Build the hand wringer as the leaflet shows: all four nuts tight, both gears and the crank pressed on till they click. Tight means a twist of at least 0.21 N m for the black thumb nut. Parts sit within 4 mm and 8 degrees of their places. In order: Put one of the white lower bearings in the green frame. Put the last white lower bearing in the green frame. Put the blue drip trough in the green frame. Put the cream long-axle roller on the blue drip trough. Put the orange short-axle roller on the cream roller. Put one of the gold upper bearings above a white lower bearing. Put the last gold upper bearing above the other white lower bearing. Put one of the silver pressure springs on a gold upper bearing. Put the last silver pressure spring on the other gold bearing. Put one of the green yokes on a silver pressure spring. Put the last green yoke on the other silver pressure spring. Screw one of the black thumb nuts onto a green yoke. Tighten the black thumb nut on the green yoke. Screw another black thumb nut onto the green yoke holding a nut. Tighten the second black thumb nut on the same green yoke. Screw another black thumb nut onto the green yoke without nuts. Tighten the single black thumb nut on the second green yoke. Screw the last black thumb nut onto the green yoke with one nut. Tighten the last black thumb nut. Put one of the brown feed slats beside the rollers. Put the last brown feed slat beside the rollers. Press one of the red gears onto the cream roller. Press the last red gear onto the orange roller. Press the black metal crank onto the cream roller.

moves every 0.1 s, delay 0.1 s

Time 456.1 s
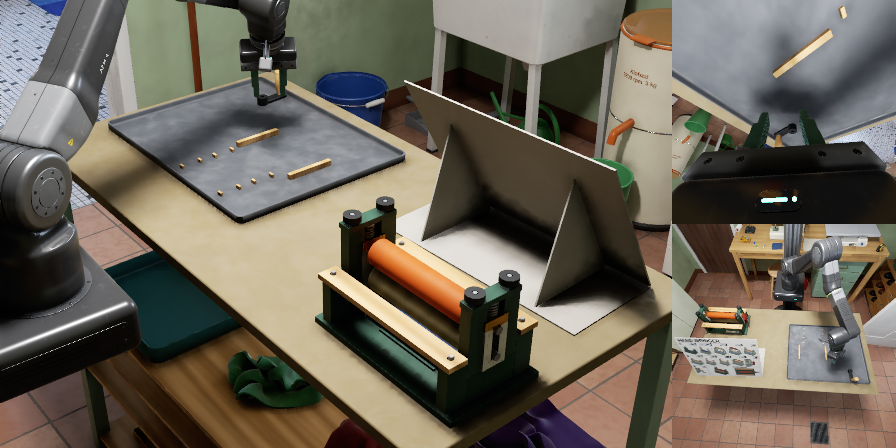C531 R466702724497592538400500493042e420602637

R489506554513506501500
R490508548512506500500
R492510539510505500500
R496511522507503500500
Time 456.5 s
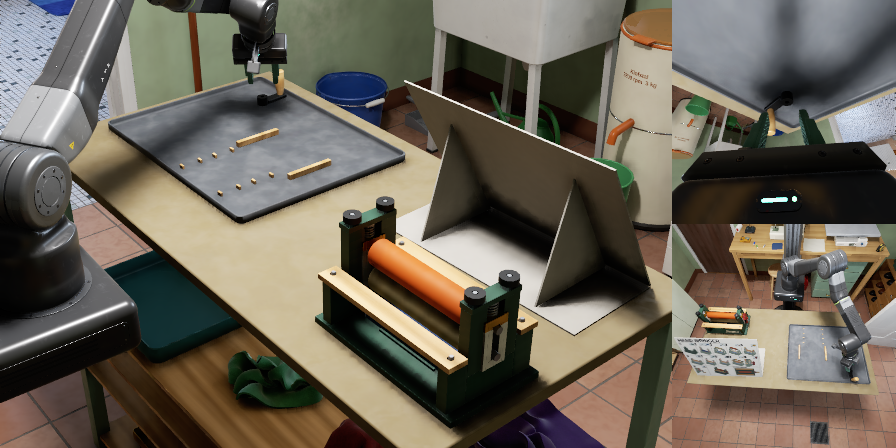C531 R461705747500585553400500501042e417612646

R500510507
R501506500
hold
hold
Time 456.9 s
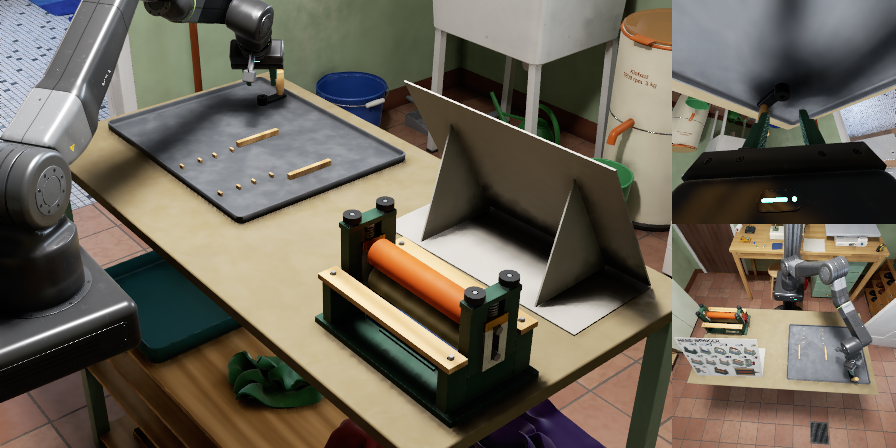C531 R460709751501582557400500503042e418615648

hold
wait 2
R501499498
hold
hold
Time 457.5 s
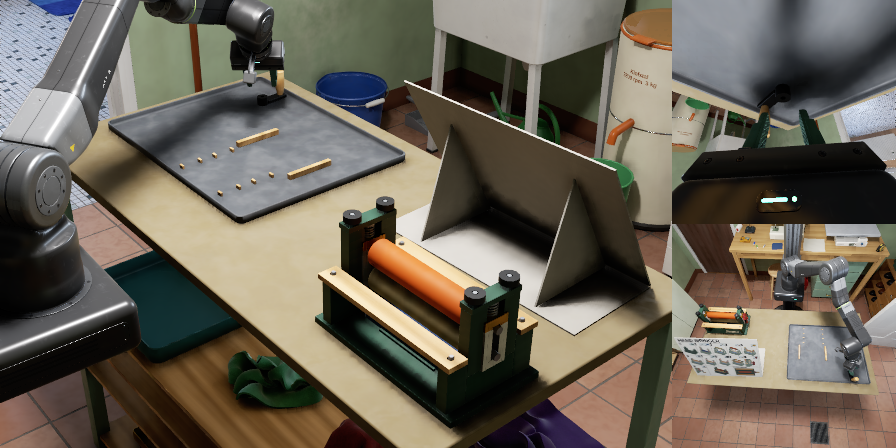C531 R461709751501582557400500503042e418615648

R500498498
hold
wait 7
R499508499
R499516499
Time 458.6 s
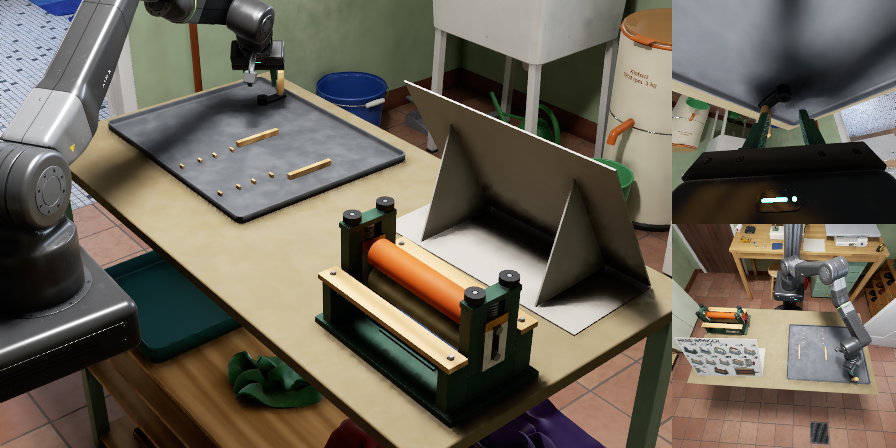C531 R461709751501582557400500503042e418615648

R499518499
R499513499
R499509498
R500505498
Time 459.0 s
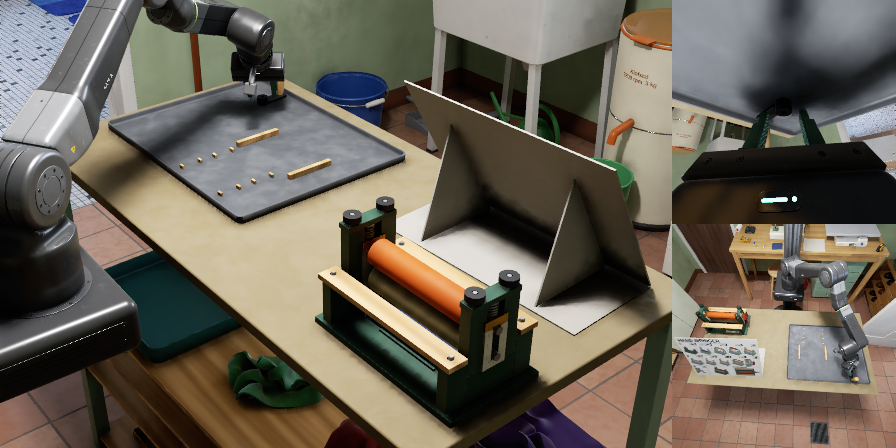C531 R460717751501582557400500503042e418619650

hold
R500499499
R500498499500500500460
R500499499500500500460
R500499499501500500460
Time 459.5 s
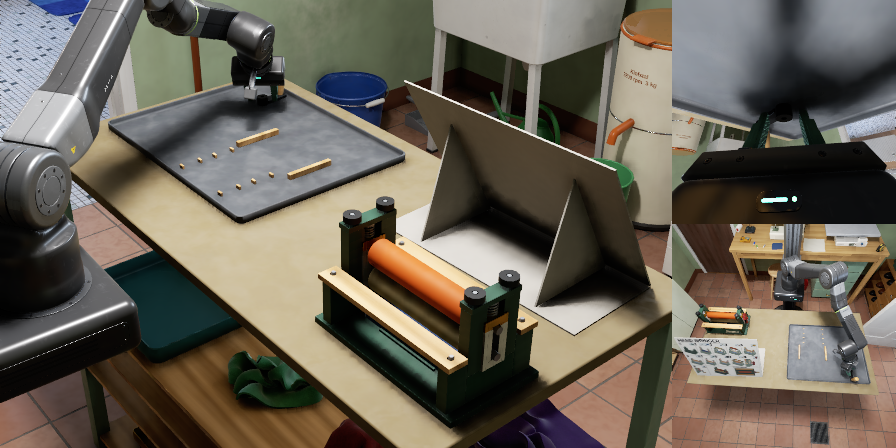C531 R461718751501582557400500503042e419619650

R500499499501500500460
hold
hold
hold
